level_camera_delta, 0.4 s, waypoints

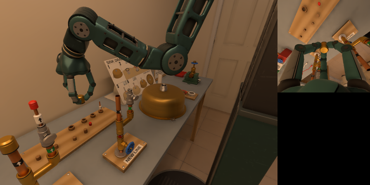R -203 233 423, -1 100 0, 91 1 -42, 18, tips 0 -16 151, 16 9 152, -15 9 151. Base. Camera 467, 0 44 90, 100 -1 0

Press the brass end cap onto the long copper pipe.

R585442473500491499515t500535475i457477460m539479465 B500500500
